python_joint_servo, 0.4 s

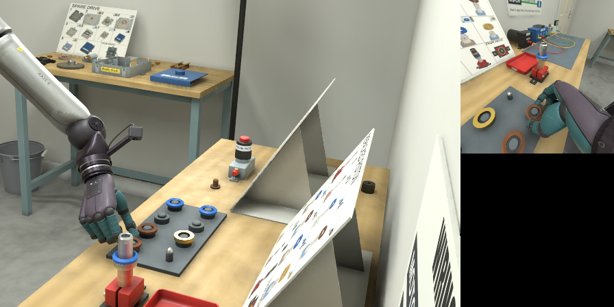R joints -34 52 -51 110 -14 40 154, 450 -208 29, 33 -40 -86, -76 -66 1, 22, tips 15 18 124, 15 67 125, 7 43 72, -10 40 64, -21 39 58. Torso joints 663. Base. Camera -58 -939 536, 68 65 -34, 71 -70 8
arm.servo_j([-0.591, 0.908, -0.899, 1.924, -0.237, 0.701, 2.686])
arm.gripper.move(0.022)
arm.move_thumb(0.015, 0.018, 0.124)
arm.move_index(0.015, 0.067, 0.125)
arm.move_middle(0.007, 0.043, 0.072)
arm.move_ring(-0.010, 0.040, 0.064)
arm.move_little(-0.021, 0.039, 0.058)
torso.move(0.663)
base.move(0.000, 0.000, 0.000)

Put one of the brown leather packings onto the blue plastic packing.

arm.servo_j([-0.618, 0.831, -0.947, 1.925, -0.262, 0.765, 2.650])
arm.gripper.move(0.007)
arm.move_thumb(0.016, 0.030, 0.122)
arm.move_index(0.016, 0.058, 0.123)
arm.move_middle(0.007, 0.043, 0.067)
arm.move_ring(-0.010, 0.040, 0.059)
arm.move_little(-0.021, 0.040, 0.055)
